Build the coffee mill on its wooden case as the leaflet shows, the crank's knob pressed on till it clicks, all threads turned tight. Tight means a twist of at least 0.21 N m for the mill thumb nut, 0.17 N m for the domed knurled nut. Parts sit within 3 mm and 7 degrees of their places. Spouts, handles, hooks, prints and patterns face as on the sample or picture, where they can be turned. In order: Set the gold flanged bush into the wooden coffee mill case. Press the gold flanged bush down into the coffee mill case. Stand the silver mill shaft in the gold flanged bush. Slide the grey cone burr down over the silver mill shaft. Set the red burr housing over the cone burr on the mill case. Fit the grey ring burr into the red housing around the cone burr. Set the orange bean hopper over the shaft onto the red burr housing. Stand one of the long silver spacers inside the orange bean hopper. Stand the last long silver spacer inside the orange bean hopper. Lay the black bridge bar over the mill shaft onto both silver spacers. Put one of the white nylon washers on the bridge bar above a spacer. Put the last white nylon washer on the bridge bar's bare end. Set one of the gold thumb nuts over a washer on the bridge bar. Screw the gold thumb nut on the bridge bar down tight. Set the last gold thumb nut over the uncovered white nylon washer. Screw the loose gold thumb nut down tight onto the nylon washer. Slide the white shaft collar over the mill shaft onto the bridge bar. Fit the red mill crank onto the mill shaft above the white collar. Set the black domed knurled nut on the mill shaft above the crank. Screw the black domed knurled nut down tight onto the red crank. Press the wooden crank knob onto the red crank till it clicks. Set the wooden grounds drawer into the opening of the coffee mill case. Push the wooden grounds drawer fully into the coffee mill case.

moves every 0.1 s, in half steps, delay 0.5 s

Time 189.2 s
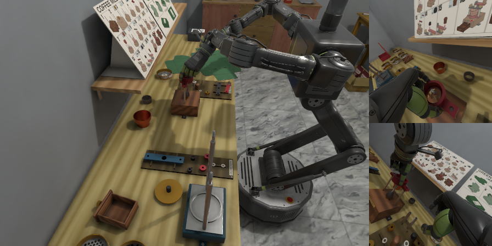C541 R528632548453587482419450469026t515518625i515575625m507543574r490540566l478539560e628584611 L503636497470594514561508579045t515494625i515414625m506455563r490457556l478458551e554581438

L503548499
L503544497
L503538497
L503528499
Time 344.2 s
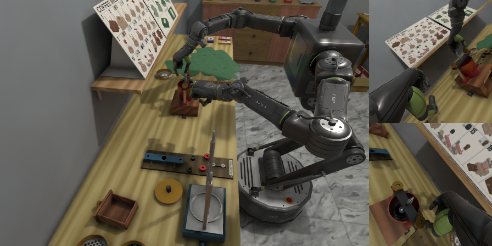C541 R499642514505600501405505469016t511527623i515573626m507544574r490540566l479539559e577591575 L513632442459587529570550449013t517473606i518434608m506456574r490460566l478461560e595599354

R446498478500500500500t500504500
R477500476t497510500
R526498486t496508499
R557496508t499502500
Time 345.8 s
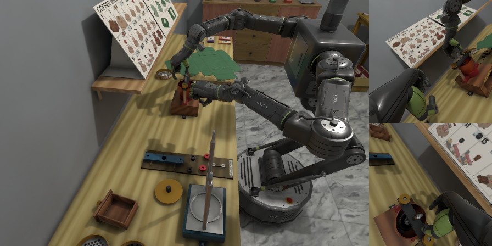C541 R496642503506600501405506469023t515520625i515573626m507544574r490540566l479539559e572591565 L513632441459586529570550450013t517473606i518434608m506456574r490460566l478461560e595599354

R444500473
R476500474t497511499
R526498486t497509499
R557494508t499502500e521488542
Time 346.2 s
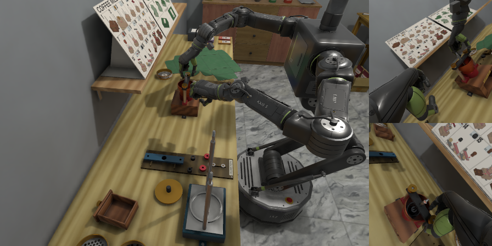C541 R505641507505600501405505469021t514522625i515573626m507544574r490540566l479539559e576590574 L514632442459586529570550449013t517473606i518434608m506456574r490460566l478461560e595599354

R560494529
R525496531t500499500
R474500518
R444500494
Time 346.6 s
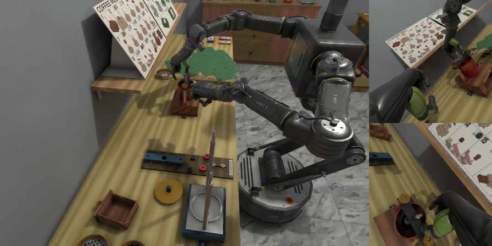C541 R496642503506600501405506469023t516520625i515573626m507544574r490540566l479539559e572592565 L513633441459587529570550450013t517473606i518434608m506456574r490460566l478461560e595599354

R444500473
R476498474t496509499
R528498487t497506500
R559496509t499501500e518488539
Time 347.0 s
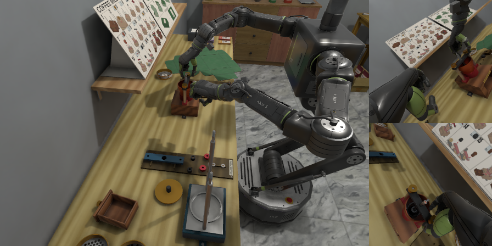C541 R505641507505600501405505469021t515522624i515573626m507544574r490540566l479539559e576590574 L514632442459586529570550449013t517473606i518434608m506456574r490460566l478461560e595599354

R560494529
R525496531t500499500
R474498518
R444500494
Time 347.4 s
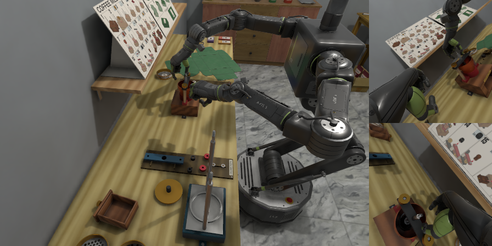C541 R496642503506600501405506469023t516521624i515573626m507544574r490540566l479539559e572591565 L513633441459587529570550450013t517473606i518434608m506456574r490460566l478461560e595599354

R442500472
R476500474t496509499
R528498487
R559496509t500501500
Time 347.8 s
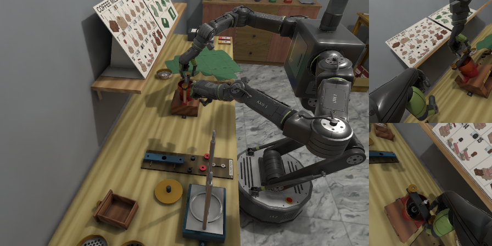C541 R505641507505600501405505469021t515522624i515573626m507544574r490540566l479539559e576590574 L514632442459586529570550449013t517473606i518434608m506456574r490460566l478461560e595599354

R562494529e527490553
R539496540
R506498541500500500500
R491500529
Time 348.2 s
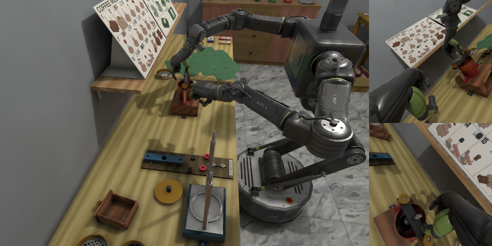C541 R496642503506600501405506469023t515520625i515573626m507544574r490540566l479539559e572591565 L513633441459587529570550450013t517473606i518434608m506456574r490460566l478461560e595599354

hold
hold
hold
hold
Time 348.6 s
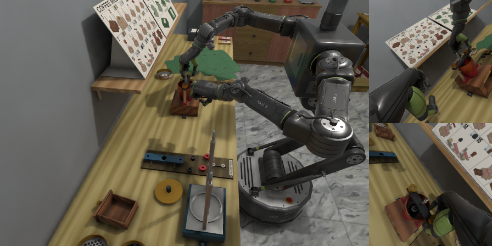C541 R506641508505600501405505469022t515522625i515573626m507544574r490540566l479539559e577589575 L514632442459586529570550449013t517473606i518434608m506456574r490460566l478461560e595599354

R504498500
R510498485
R510498472
R484498481
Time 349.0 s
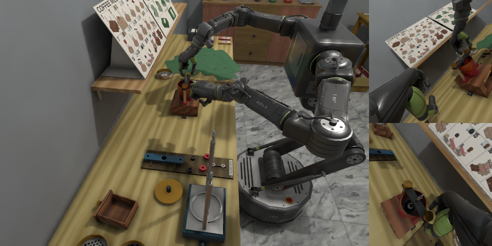C541 R505642511505600501405506469022t515521625i515573626m507544574r490540566l479539559e578590576 L513633442459587529570550449013t517473606i518434608m506456574r490460566l478461560e595599354

R453498493
R444500486
R454500474
R497498480t495507499
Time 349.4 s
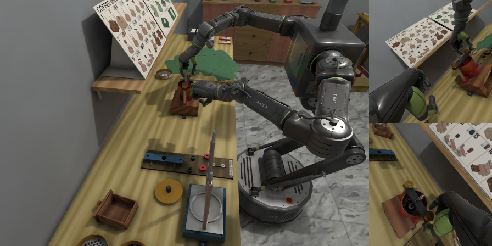C541 R506642510505600501405506469022t515521625i515573626m507544574r490540566l479539559e577590576 L513632442459587529570550449013t517473606i518434608m506456574r490460566l478461560e595599354

R543496493e509486521
R560494518
R551496534t501500500
R505498527t501499500
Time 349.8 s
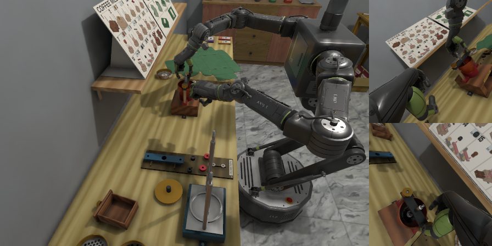C541 R499642505506600501405506469028t519515625i515573626m507544574r490540566l479539559e573591568 L513632442459586529570550449013t517473606i518434608m506456574r490460566l478461560e595599354

R459500508
R444500484
R453498472t498504500
R495498479t495508499
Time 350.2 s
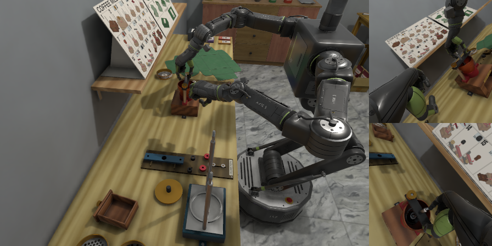C541 R503642504505600501405505469021t514522624i515573626m507544574r490540566l479539559e574589570 L513632442459587529570550449013t517473606i518434608m506456574r490460566l478461560e595599354

R543498493
R561494520t500501500
R555494535e526492550
R525498541500500500500e522492538
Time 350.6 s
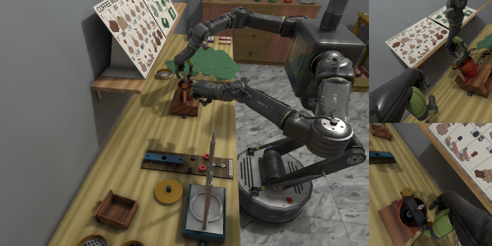C541 R499642505506600501405506469029t519515625i515573626m507544574r490540566l479539559e573590568 L513632442459586529570550449013t517473606i518434608m506456574r490460566l478461560e595599354

R497500537
R492500523
hold
hold
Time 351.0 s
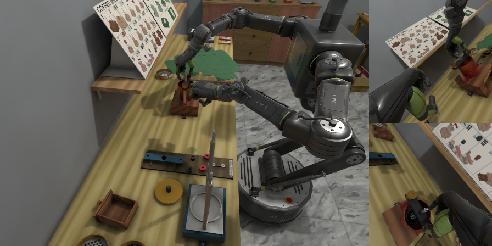C541 R503641504505600501405505469021t515522624i515573626m507544574r490540566l479539559e574590571 L513632442459586529570550449013t517473606i518434608m506456574r490460566l478461560e595599354

hold
hold
R501496503500488500500
R501496503499474502500
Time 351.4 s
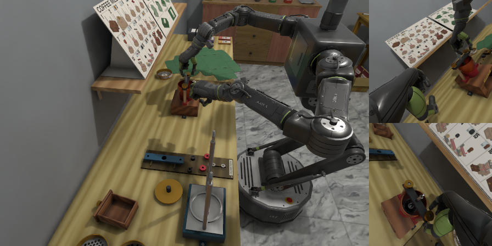C541 R505642511505600501405505469021t515522624i515573626m507544574r490540566l479539559e578589576 L513633442459587529570550449013t517473606i518434608m506456574r490460566l478461560e595599354

R501496503499470502500
R502498501500470500500
R503498499500470500500
R503498499500470500500
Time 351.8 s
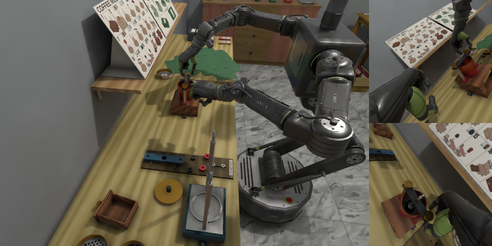C541 R505641511505600501405505469021t515522624i515573626m507544574r490540566l479539559e578589576 L513632442459586529570550449013t517473606i518434608m506456574r490460566l478461560e595599354

R502498501500470500500
R504498501498472499500
R504498501497482501500
R502498501499494502500
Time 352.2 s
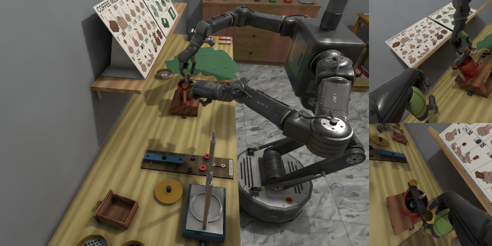C541 R505641511505600503413505450021t515522624i515573626m507544574r490540566l479539559e578591577 L513632442459586529570550449013t517473606i518434608m506456574r490460566l478461560e595599354

hold
hold
R503498503
R503498503501502498500t500505500i500494500
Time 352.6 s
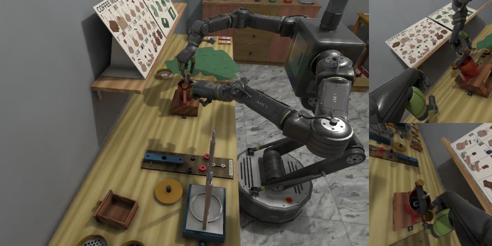C541 R505641511504600503427505432021t515522624i515573626m507544574r490540566l479539559e578594577 L513632442459586529570550449013t517473606i518434608m506456574r490460566l478461560e595599354

hold
Rt500505500i500494500
Rt500504500i500494500
Rt500504500i500494500
Rt500501499i500497499
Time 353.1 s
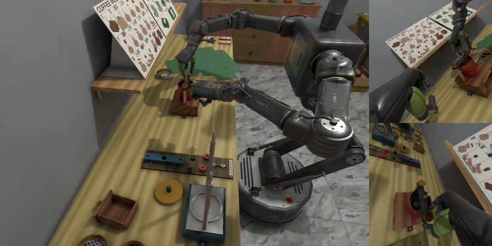C541 R505641511503600503429505430021t515522624i515573626m507544574r490540566l479539559e578594577 L513632442459586529570550449013t517473606i518434608m506456574r490460566l478461560e595599354

Rt500508498i501490497m500500499r500500499l500501499
Rt501516495i502484494m500500497r500500497l501500497
Rt502520494i504480493l501501497
Rm500500497r500500497
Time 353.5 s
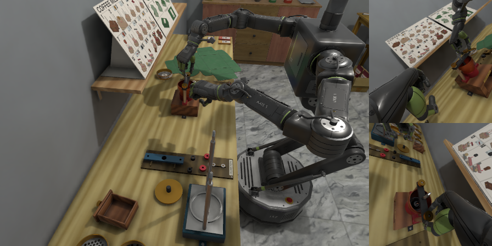C541 R505641511504600504428506431013t515527625i515566626m507544574r490540566l479539559e578594577 L513632442459586529570550449013t517473606i518434608m506456574r490460566l478461560e595599354

Ri503480493m500500497r500500497l501501498
Rm500500497l500500498
Rm500500497r500500497l500500498
R503498503500502500500t502524492i504476491m500500497l500500498
R501496503500516500500t505538482i508463481m500500497r500501497l500501498
R501496503500530500500t507545476i510456474m500500497l500501498
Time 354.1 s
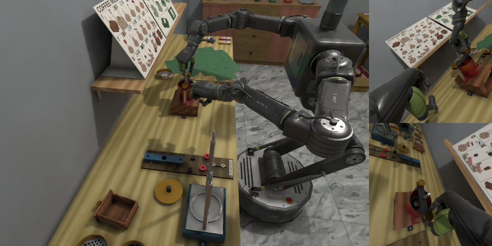C541 R505641511504600504428506431010t515529624i517564625m507544571r490540563l479540556e578594577 L513632442459587529570550449013t517473606i518434608m506456574r490460566l478461560e595599354

R501496503499536502500t507546475i510456473m500500497r500501498e503478503
R500496504501538503500m500501498r500501498l500501499
R500496504502540501500l500501499
R500496504501540498500t510545475r500501499
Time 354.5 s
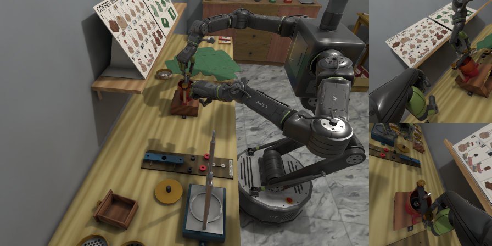C541 R505641511504600504428506431010t515529624i515564625m507544567r490540560l479540554e578594577 L513632442459586529570550449013t517473606i518434608m506456574r490460566l478461560e595599354

R500496506500538500500
R499496508500540500500
R499496508502540501500t514545475r499501499
R499496508503540499500
